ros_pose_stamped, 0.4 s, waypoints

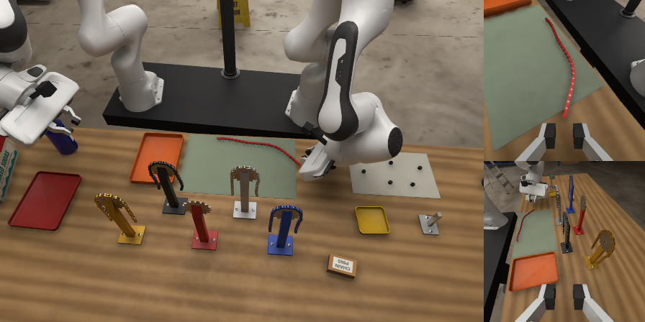R 551 -258 286, 12 82 -57, 99 -14 0, 20. L 404 339 69, -31 -63 -71, -90 44 0, 20. Camera 1008 233 857, -58 -9 -81, -14 99 -2
right_pose: {position: {x: 0.5510, y: -0.2577, z: 0.2863}, orientation: {x: -0.669, y: -0.580, z: -0.351, w: 0.305}}
right_gripper: {position: 0.0201}
left_pose: {position: {x: 0.4035, y: 0.3388, z: 0.0695}, orientation: {x: 0.488, y: -0.785, z: 0.201, w: 0.323}}
left_gripper: {position: 0.0197}

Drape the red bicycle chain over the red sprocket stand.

right_pose: {position: {x: 0.5511, y: -0.2578, z: 0.2862}, orientation: {x: -0.669, y: -0.579, z: -0.351, w: 0.305}}
left_pose: {position: {x: 0.3555, y: 0.2763, z: 0.0413}, orientation: {x: 0.488, y: -0.785, z: 0.201, w: 0.323}}
